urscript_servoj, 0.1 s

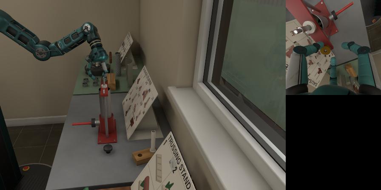R joints -12 41 79 -33 -94 -133, 617 51 296, 1 0 -100, -70 71 -1, 55, tips 0 -39 153, 30 17 153, -29 17 153. Torso joints 845. Base. Camera 963 -1066 766, -10 89 -45, 99 11 1
servoj([-0.2065, 0.7146, 1.3854, -0.5758, -1.6471, -2.3169])
rq_move(160)
set_thumb([0.000, -0.039, 0.153])
set_index([0.030, 0.017, 0.153])
set_middle([-0.029, 0.017, 0.153])
set_torso([0.845])
set_base([0.000, 0.000, 0.0000])

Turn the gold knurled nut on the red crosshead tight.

servoj([-0.2398, 0.6708, 1.4699, -0.5947, -1.7017, -2.3182])
rq_move(166)
set_thumb([0.000, -0.033, 0.152])
set_index([0.029, 0.017, 0.153])
set_base([0.000, 0.000, -0.0003])
